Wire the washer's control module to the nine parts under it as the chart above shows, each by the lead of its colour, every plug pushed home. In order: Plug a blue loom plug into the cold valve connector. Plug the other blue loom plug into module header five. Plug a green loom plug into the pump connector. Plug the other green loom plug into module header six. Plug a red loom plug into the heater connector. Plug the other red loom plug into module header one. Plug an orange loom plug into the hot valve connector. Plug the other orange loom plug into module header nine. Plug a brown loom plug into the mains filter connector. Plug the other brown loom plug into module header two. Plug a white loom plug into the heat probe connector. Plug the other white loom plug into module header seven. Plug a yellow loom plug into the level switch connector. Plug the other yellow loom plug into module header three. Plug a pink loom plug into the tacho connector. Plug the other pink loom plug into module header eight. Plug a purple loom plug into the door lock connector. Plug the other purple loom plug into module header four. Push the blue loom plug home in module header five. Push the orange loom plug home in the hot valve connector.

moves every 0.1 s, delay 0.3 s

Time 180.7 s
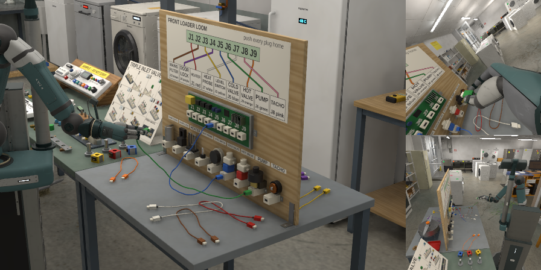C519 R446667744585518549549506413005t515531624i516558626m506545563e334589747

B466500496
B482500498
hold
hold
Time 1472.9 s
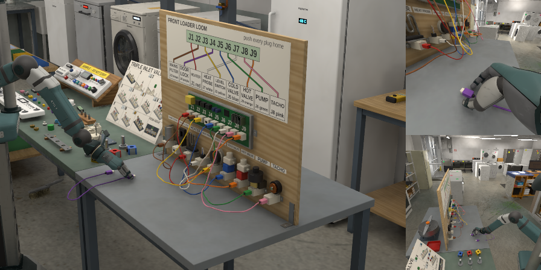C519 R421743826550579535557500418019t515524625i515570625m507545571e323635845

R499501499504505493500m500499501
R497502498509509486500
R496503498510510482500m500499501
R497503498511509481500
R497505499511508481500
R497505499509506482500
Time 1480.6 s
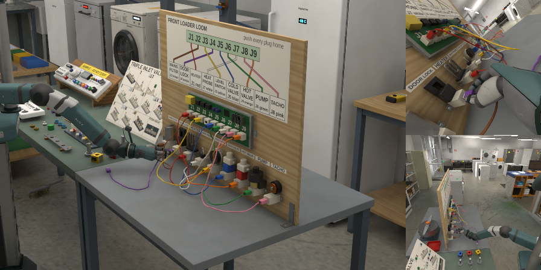C519 R461727853585513552551508414004t513533624i515560626m507545563e333666858

hold
R504500504500500500500t506532486i505468484
R505500505t506534484i506465482
R506500506500499500500t506535483i506465481
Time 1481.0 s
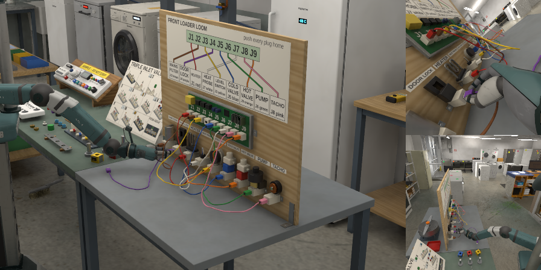C519 R461728853585513552551508414003t513534624i517560626m507545563e333667858

R506501506
hold
R505500506
hold
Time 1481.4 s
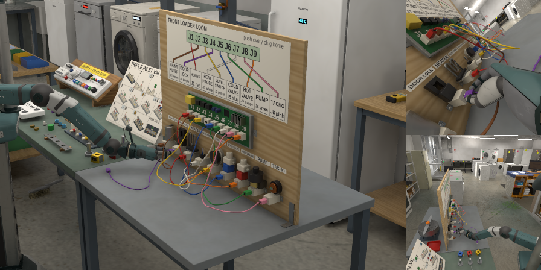C519 R462728853584513552551509415003t513534624i516560626m507545563e333667858

hold
R505501504t507538480i508461477
R506501505t508541478i509458475
R507501506t508542477i509458474
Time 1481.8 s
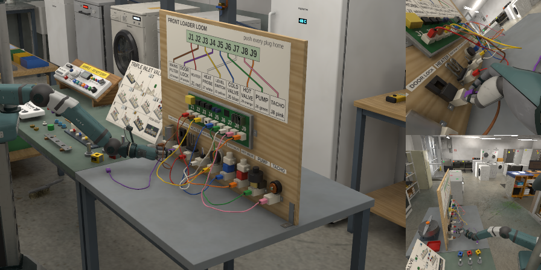C519 R462727854584513552551509415003t513535624i516560626m507545563e333668858

R507501507
hold
hold
R505501504t507540479i508460476
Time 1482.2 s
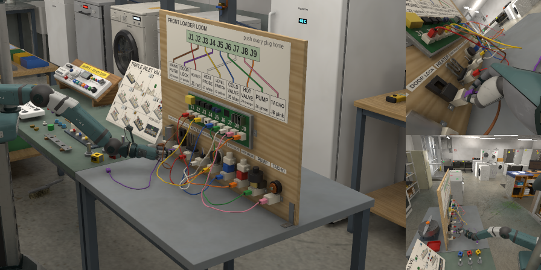C519 R463727854584513552551509415003t513534624i516560626m507545563e334668858

R503502502t506534484i507465482
R501502500500500500500t505529488i505470486
R500501500t505527489i505472487
R500501500t504520493i503479492m500500502
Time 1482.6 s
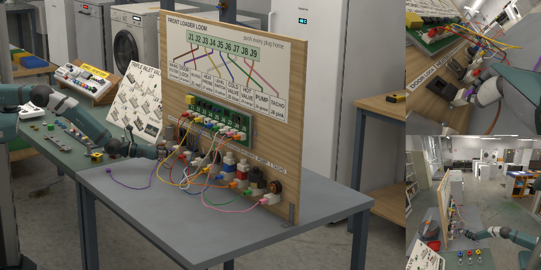C519 R463727854584513552551509415003t513534624i516560626m507545563e334668858

Rt502506498i500494497m500500504
Rt502496500i500505500m500498508
R501501500t502494500i500506500m499499510
Ri500506500m499500509
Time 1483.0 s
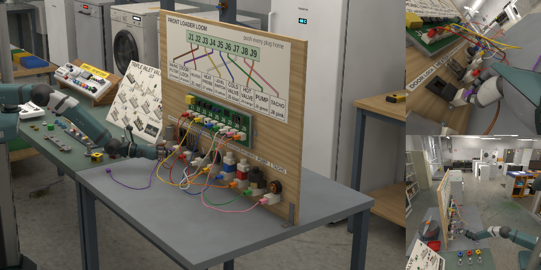C519 R462727854584513552551509415004t513533624i516560626m507545563e333667858

R500500501t501496500i499503500m499501507
Rt500499500
Ri500499500m500501503
Rt500501500i500499500
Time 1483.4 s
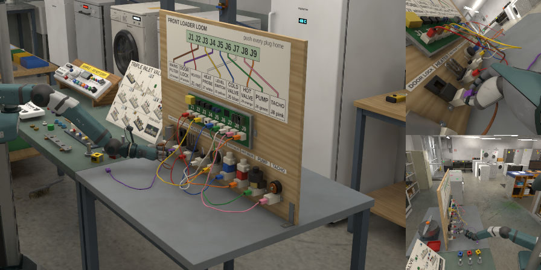C519 R462728854584513552551509415011t515528624i516565626m506543573e333668858

hold
Rm500501501
Rm500501500
R500500500
R496499497
R491498494500501500500m500500499
R488498493
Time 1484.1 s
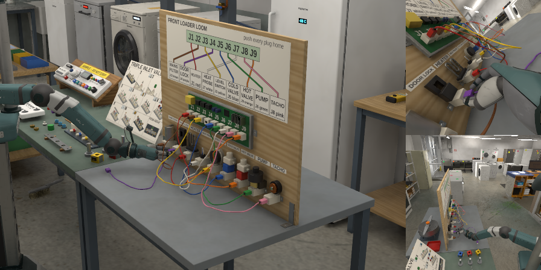C519 R462728854584513552551509415012t515528624i515566626m506544576e333667858

R488498493500501499500t500496500i500504500
R484498490500502499500
R478498484500503500500
R467497476500504500500
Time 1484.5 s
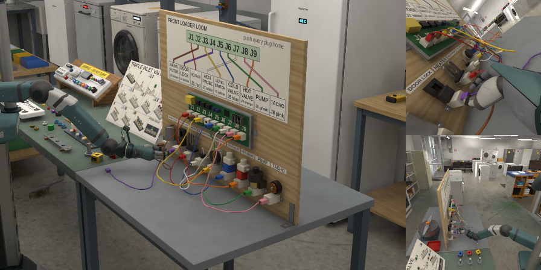C519 R459727852585513551550509414012t515528624i515566626m506544575e333663857

R457497471500505500500
R450495470500506501500
R447491473499505502500
R447481481497504504500
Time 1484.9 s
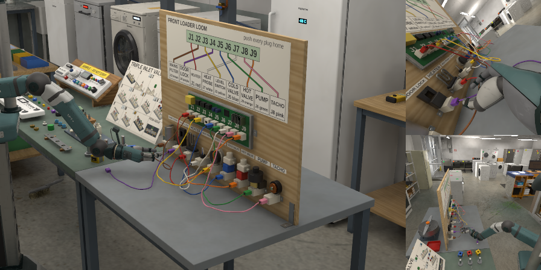C519 R446726843588513546546508411018t515524624i515570626m506544575e331654854

R448471492495502507500
R450465506494499509500
R452464517493497510500
R455465526493495511500
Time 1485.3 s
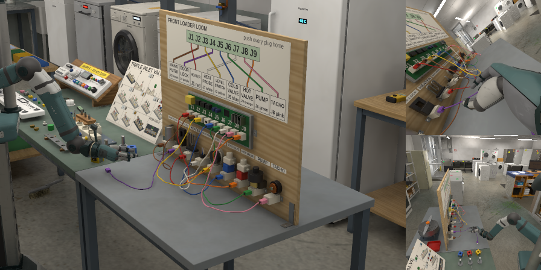C519 R427722833590517540540508408018t515524624i515570626m506544575e325637849

R459468530494494510500
R467474528495494508500
R477482522496495506500
R488490513498497504500
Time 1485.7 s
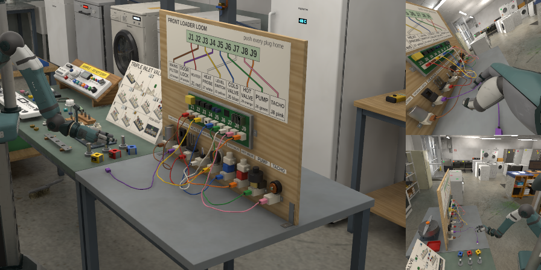C519 R405708839585533541541505409018t515524624i515570626m506544575e309613852

hold
hold
hold
hold
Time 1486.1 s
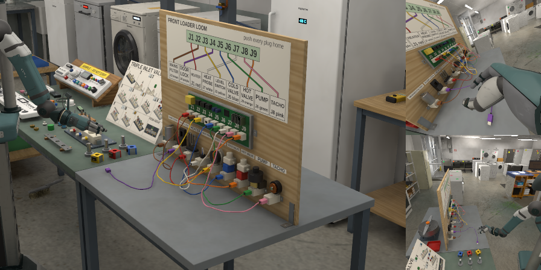C519 R394700847579543544547505412018t515524624i515570626m506544575e296602857

hold
B502500500
B508500500
B517500499
B526500499
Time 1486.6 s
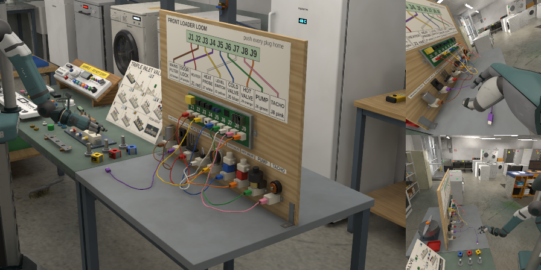C519 R394700848578544544547505412018t515524624i515570626m506544575e296601858

B534500498
B542500498
B549500498
B556500498
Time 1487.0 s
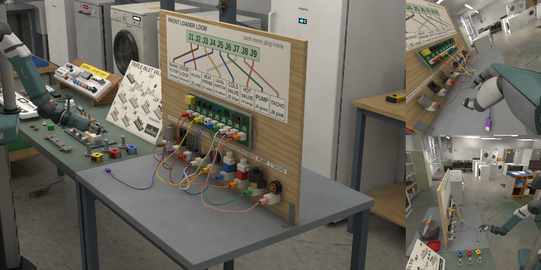C519 R396700841578544544547505412018t515524624i515570626m506544575e297601851

B561500497
B564500497
B567500497
B569500497
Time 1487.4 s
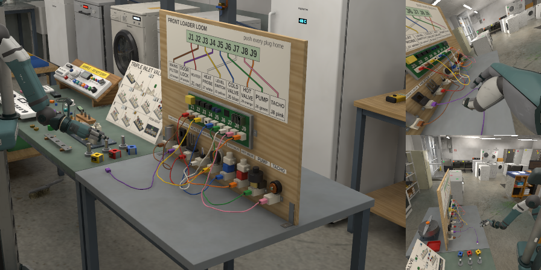C519 R400700820579544544546505412018t515524624i515570626m506544575e302601830

B570500496
B569500496
B567500497
B564500497
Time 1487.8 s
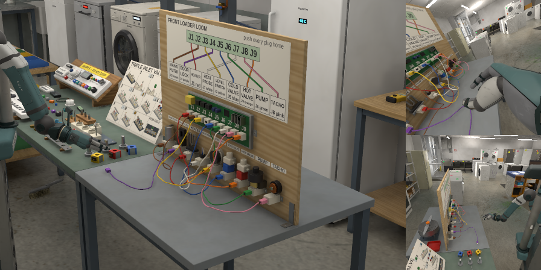C519 R406700790579544543546505411018t515524624i515570626m506544575e307601802

B560500497
B555500497
B549500498
B542500498
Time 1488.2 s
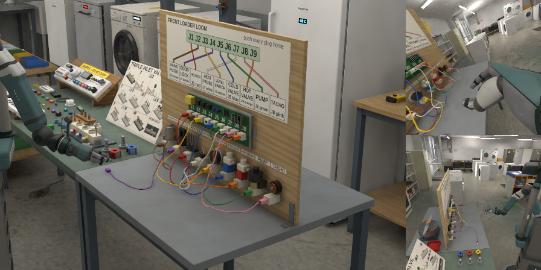C519 R411700760579543542545505411018t515524624i515570626m506544575e313601772

B534500498
B526500499
B518500499
hold
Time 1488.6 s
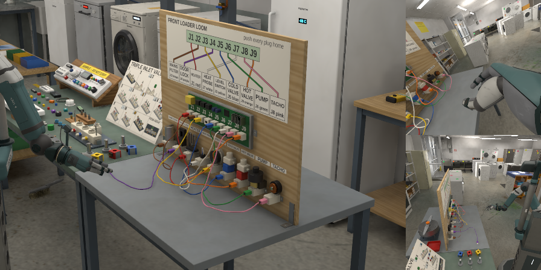C519 R415700738580543542544505411018t515524624i515570626m506544575e317601751

B504500503
B506500510
B512500519
B518500528
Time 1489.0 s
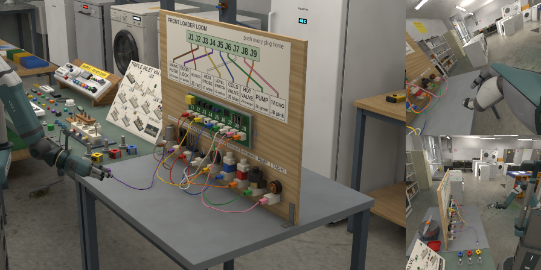C519 R416700729580543542544505410018t515524624i515570626m506544575e318601742

R500500500 B524500535
R500500501 B530501543
B535501551
B540502557
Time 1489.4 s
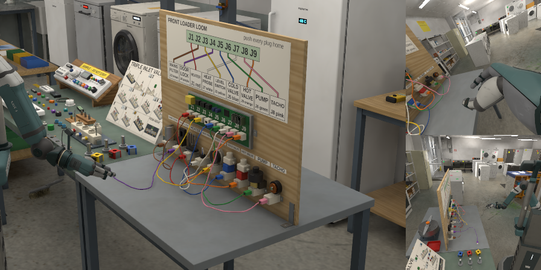C519 R418700731578543544547505412018t515524624i515570626m506544575e320601740

B543502562
R500500501 B546503567
B550503571
B553503574
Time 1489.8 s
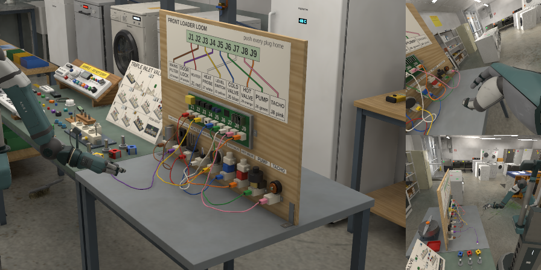C519 R426700740570543557561505421018t515524624i515570626m506544575e328601734

R500500500500500500500 B555504579
B556504582
B557504582
B558504581
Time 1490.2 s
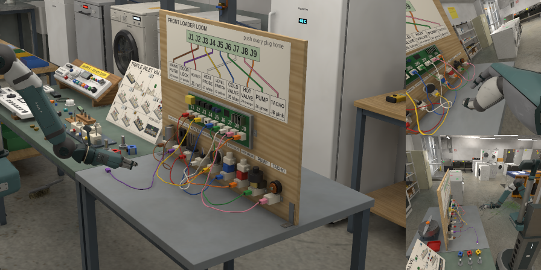C519 R434700754557543570576505436018t515524624i515570626m506544575e340601727

B557505581
B556505580
B555504577
B552504572
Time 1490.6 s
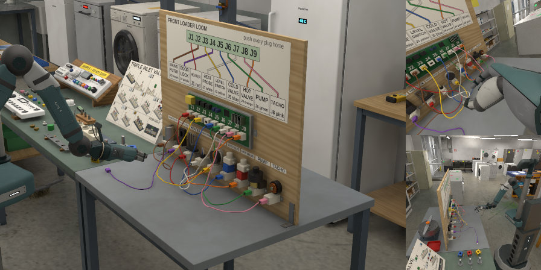C519 R440700772537543582590505457018t515524624i515570626m506544575e355601722

B549504570
B546503565
B542503558
R501500499 B537503553
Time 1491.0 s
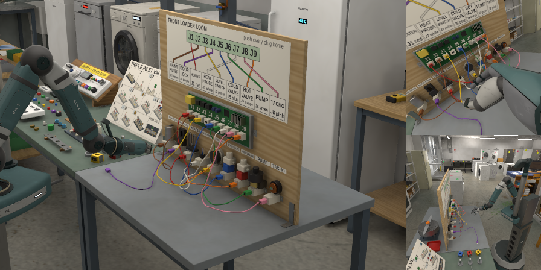C519 R441700789517543589598505479018t515524624i515570626m506544575e371601721

B533502546
B528502536
B522501530
R500500500 B516501523
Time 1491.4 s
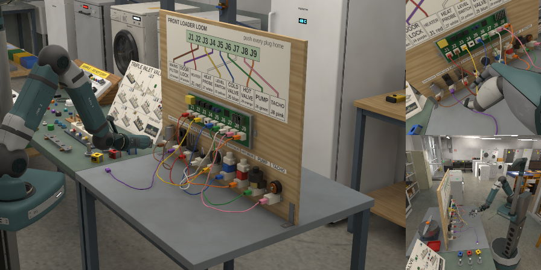C519 R440700802501543590600505496018t515524624i515570626m506544575e382601723

B511501516
R500500499
hold
hold
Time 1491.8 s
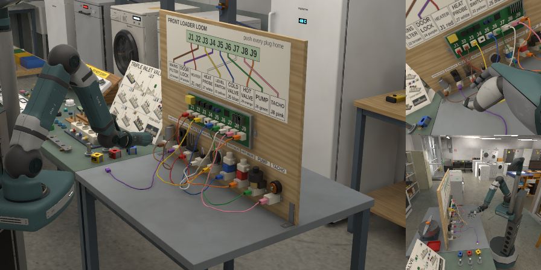C519 R438700810491543590600505507018t515524624i515570626m506544575e389601724

hold
hold
hold
R500499500
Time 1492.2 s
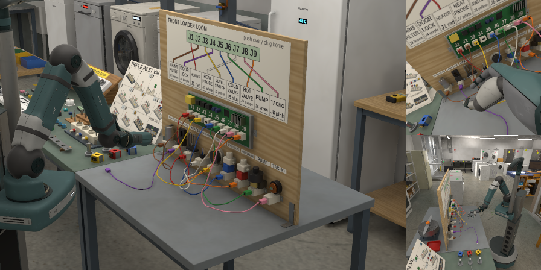C519 R438700811491544590600505508018t515524624i515570626m506544575e390602725

hold
hold
R490508501500498499500
R479516503500496499500
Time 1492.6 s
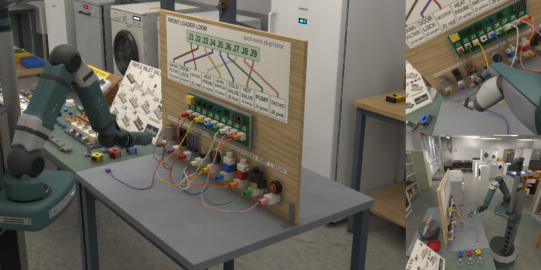C519 R438700811490544590600505508018t515524624i515570626m506544575e390601725

R469525506500493498500
R461531508500492498500
R457535508500491498500
R456537508500490497500
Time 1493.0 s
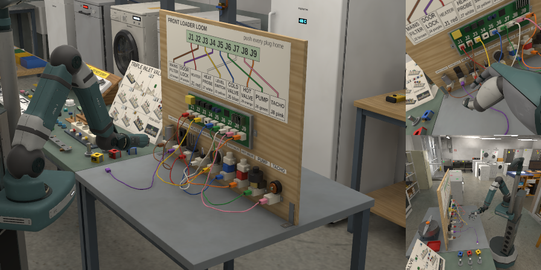C519 R433703812488544589599504511018t515524624i515570626m506544575e390603727

R459539508501491497500
R464539508501492498500
R473534506500494499500
R481525504500496499500
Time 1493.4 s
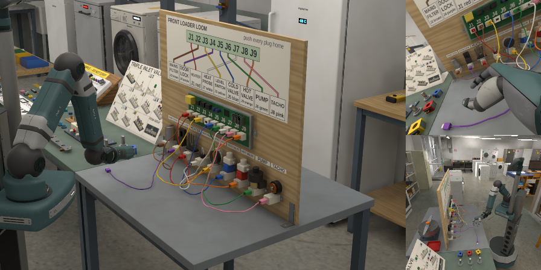C519 R418716815479544587597501523018t515524624i515570626m506544575e389612740

R489514501
hold
R499500500500500500500
hold
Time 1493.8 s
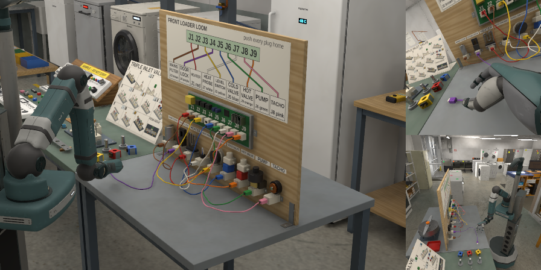C519 R404732818471545585594498534018t515524624i515570626m506544575e388625751

R500499503
R499499515500499501500
R498499529501498502500
R497499539501498502500
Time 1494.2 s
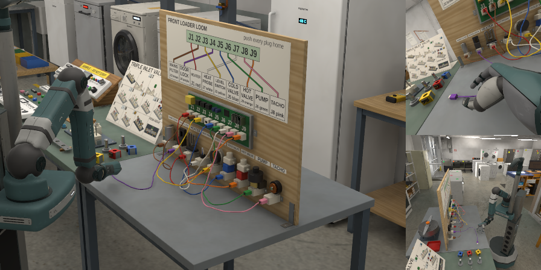C519 R403733818470545585594497534018t515524624i515570626m506544575e388626752

R497501542501498502500
R497515532500498501500
R496529520
R496527512500499500500
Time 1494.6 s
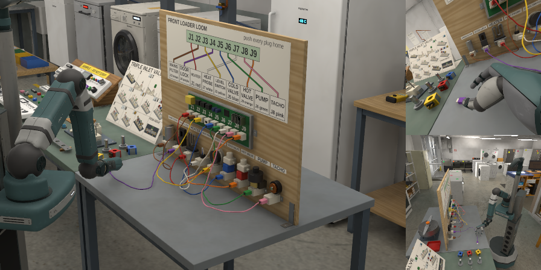C519 R402733832467543584593499537018t515524624i515570626m506544575e386628754

R497516508500499500500
R498507504
hold
hold
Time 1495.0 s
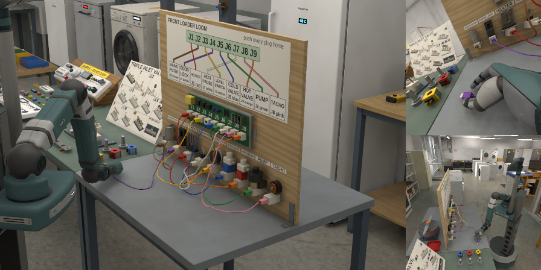C519 R400743840465542583592500539018t515524624i515570626m506544575e385638760

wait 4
Rt500506500i500494500
hold
Ri500494500
Rt500505500i500494500
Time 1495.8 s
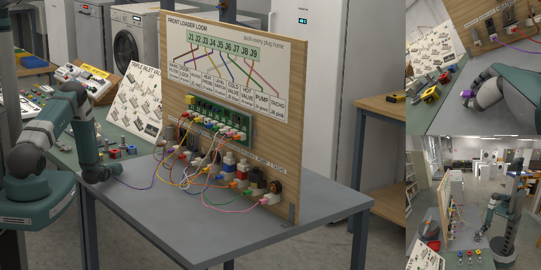C519 R400744841464543583592500539018t515524624i515570626m506544575e385640761

Ri500494500
Rt500504500i501494500
Rt500501499i500497499
Rt500505498i501494497m500500498
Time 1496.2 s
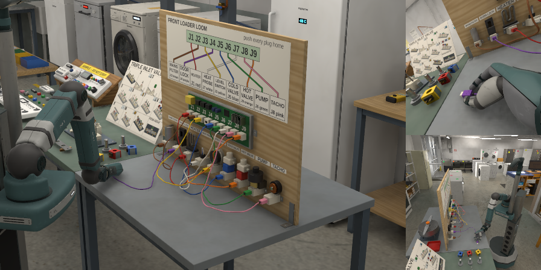C519 R400744841464543583592500539010t515529624i516564626m506544575e385640761

Rt500510497i501490496m500500497
Rt501511497
Rm500500497
Rm500500497
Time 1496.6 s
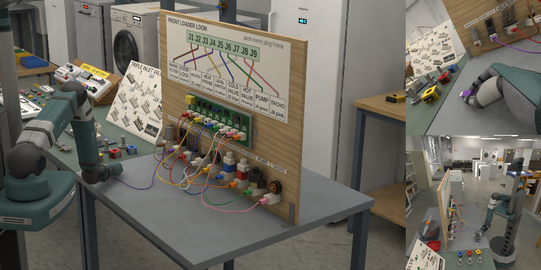C519 R400744841464543583592500539007t515530625i516560626m506544575e385640761

Rm500500497
Rm500500497
hold
R500497499t501514496i502487496m500500497
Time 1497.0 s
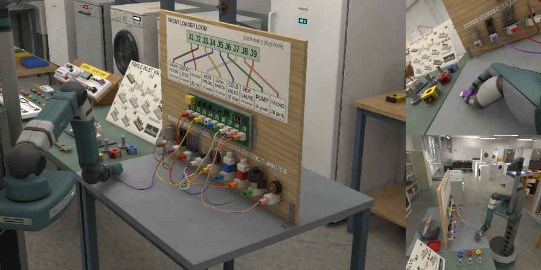C519 R400744841464543583592500539005t515532624i516560625m506544570e385640761

R501492498t502515495i503486495m500500497
R502484497m500500497
R504475496501501500500i502485495m500500497
R506464495501502501500
R509454493501502501500
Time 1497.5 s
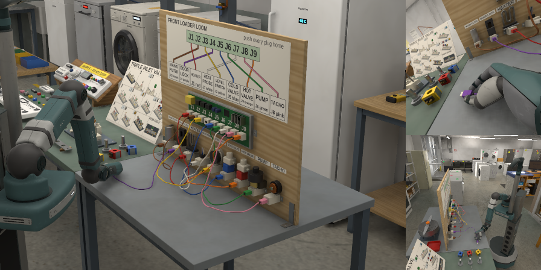C519 R400743841465543583592500539005t515532624i516560625m506545566e385639760

R511447491501503500500
R512446491501503500500
R512446492501503501500
R512446492501503501500
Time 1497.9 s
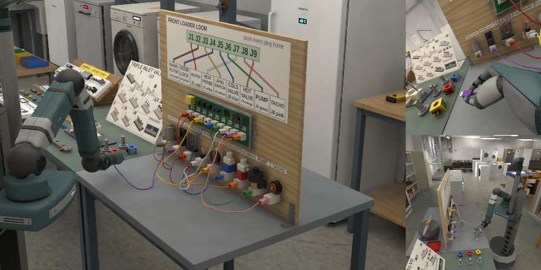C519 R402730839466542584593500537005t515532624i516560625m506545564e385626753

R511452492501503500500
R509461493501502500500
R506474496
R502489499
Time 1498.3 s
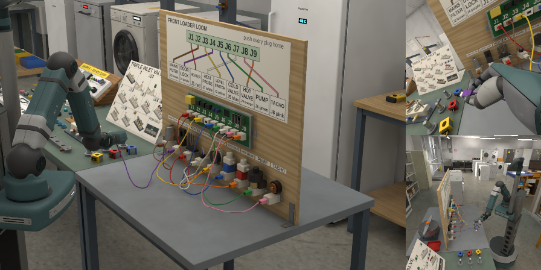C519 R408704835470540587594500533005t515532624i516560625m506545564e382609739

R501498500
hold
hold
hold
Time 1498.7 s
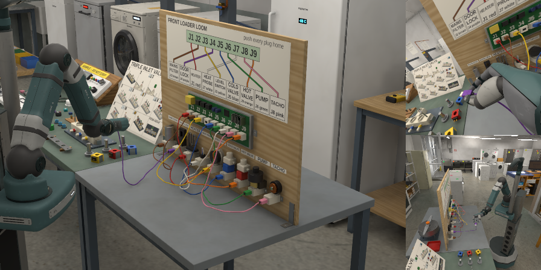C519 R411692833472539588595500531005t515532624i516560625m506545564e380602730

B500500499
B499500493
B496500480
B493500466
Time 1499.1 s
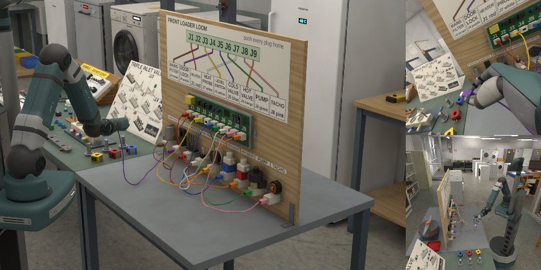C519 R411692833472539588595500531005t515532624i516560625m506545564e381602730

B491500456
R501500499500500500500 B490500447
B489501438
B488501432
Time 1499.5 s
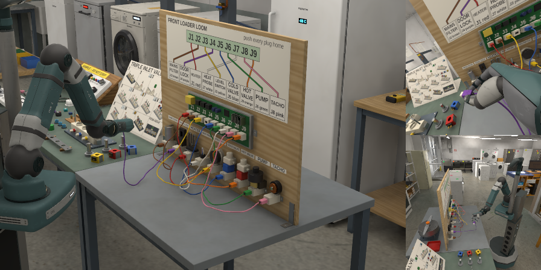C519 R417692830476539589596500526005t515532624i516560625m506545564e382602729

B487501430
B487501431
B488501434
B490501439
